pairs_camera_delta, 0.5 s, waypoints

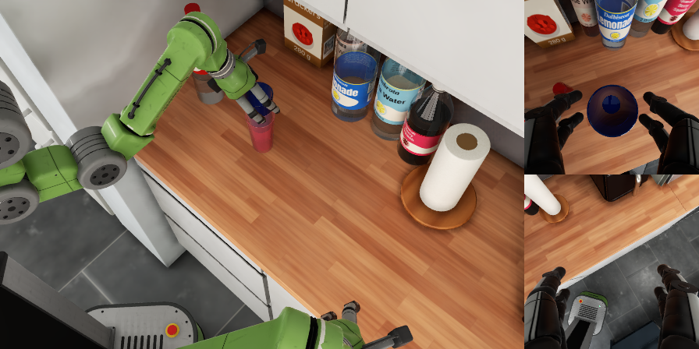R 137 258 706, 41 34 85, 31 82 -48, 126, tips 18 -74 147, 18 74 147, -18 74 147, -18 -74 147. L -11 -169 1129, 43 27 86, 44 77 -47, 87, tips 19 53 146, 18 -50 147, -18 -51 147, -18 51 147. Camera 1096, -6 -49 -87

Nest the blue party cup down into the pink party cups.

R: position x=+1 y=+0 z=+0 rotation rx=+0.1 ry=+0.0 rz=+0.0 | L: position x=-35 y=-23 z=-68 rotation rx=+0.7 ry=+1.6 rz=-0.9 grip=+17 thumb thumb_x=+0 thumb_y=+8 thumb_z=+0 index index_x=+0 index_y=-10 index_z=+0 middle middle_x=+0 middle_y=-9 middle_z=+0 ring ring_x=+0 ring_y=+9 ring_z=+0
